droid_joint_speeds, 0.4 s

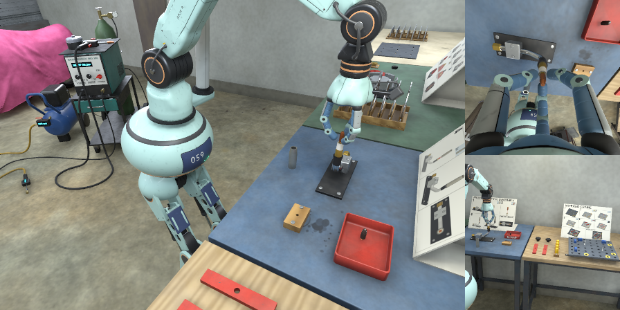R joints -6 25 89 -1 59 111, 521 57 163, 0 -1 -100, -24 -97 1, 18, tips 0 -17 147, 15 8 147, -15 9 147. Torso joints 281. Base. Camera 701 -571 518, -54 64 -55, 78 62 -4

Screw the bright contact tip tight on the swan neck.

[0.00, 0.00, 0.00, 0.00, 0.00, -2.23, 0.87, 0.000, 0.000, 0.000, 0.000, 0.000, 0.000, 0.000, 0.000, 0.000, 0.000, 0.000, 0.000, 0.000]
